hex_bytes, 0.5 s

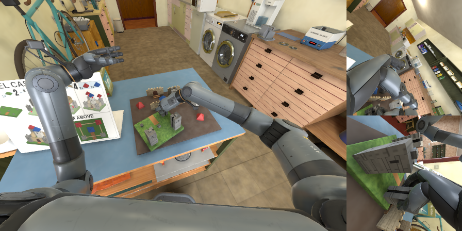R -56 503 455, -39 76 52, -80 0 -60, 36, tips 16 21 123, 26 73 124, 6 73 124, -14 43 56. L -210 195 436, 98 -3 21, 21 -15 -97, 96, tips 17 13 122, 29 -106 123, 6 -107 125, -18 -107 121. Base. Head 3 52. Camera 590, 0 78 62, 100 0 0

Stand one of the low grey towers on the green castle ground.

8018017F98008008007987FF76C80781087F80680087D8087FF7F382E800800800800800800000800800800800800800800800800800800800800800800800800
